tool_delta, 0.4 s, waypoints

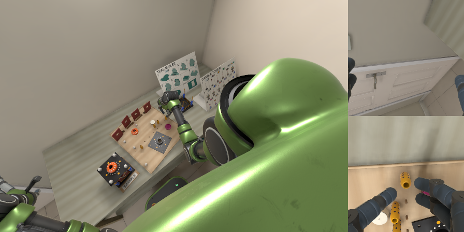R -63 813 542, 5 100 -4, 81 -7 -58, 23, tips 0 -21 145, 12 19 147, -12 20 146. L -642 600 37, -79 47 39, 43 88 -21, 126, tips 0 75 145, 12 -74 147, -12 -74 147. Base. Head -40 57. Camera 901, 0 84 54, 100 0 0

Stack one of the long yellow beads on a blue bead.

R499498532500500499501t500500500i500501500m500501501 L500500500 E501499
